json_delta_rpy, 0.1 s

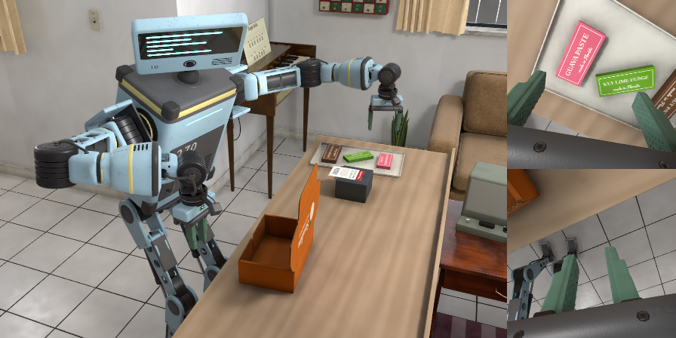R 426 -343 171, 0 0 -100, 6 -100 0, 29. L 496 623 164, 0 0 -100, -85 -53 0, 92. Base. Camera 1191 -1085 935, -54 70 -47, 79 61 -2

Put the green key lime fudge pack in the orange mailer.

{"left": {"position": {"x": -6.1, "y": 1.2, "z": -6.4}, "rotation": {"roll": 0.0, "pitch": 0.0, "yaw": -5.4}, "grip": 0.81}}
